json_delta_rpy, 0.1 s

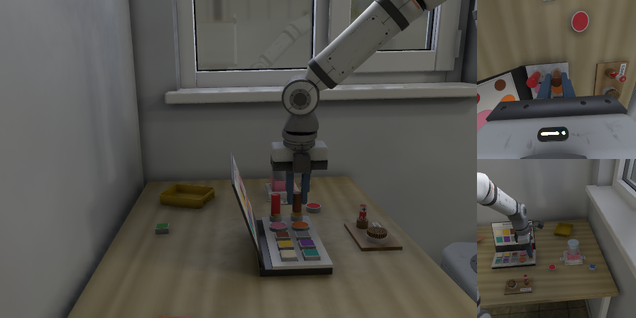R 466 -112 73, 1 -13 -99, -99 -12 0, 19. Base. Camera 507 719 377, 10 -96 -25, -100 -9 -2

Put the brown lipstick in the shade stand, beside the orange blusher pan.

{"arm": {"position": {"x": 0.9, "y": 0.0, "z": 0.5}, "rotation": {"roll": -0.2, "pitch": 0.0, "yaw": 0.0}, "grip": 0.31}}
